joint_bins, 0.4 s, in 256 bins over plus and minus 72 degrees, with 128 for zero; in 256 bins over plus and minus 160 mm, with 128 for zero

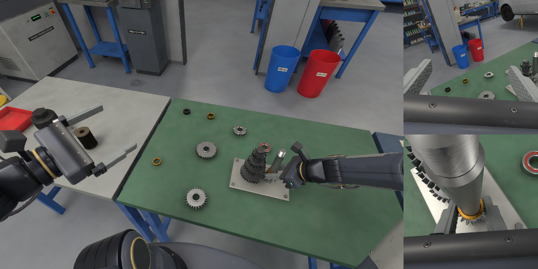R joints 0 34 -12 114 57 31 55, 473 -133 67, 28 58 -76, 90 -44 0, 35. L joints 29 -43 -23 136 63 68 54, 278 278 393, 89 -45 -7, -45 -84 -30, 110. Torso joints 538. Base. Camera 47 20 700, 64 17 -75, 26 -97 0

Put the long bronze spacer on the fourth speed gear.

129 128 128 128 129 128 127 104 128 128 128 128 128 128 128 255 128 128 128 128
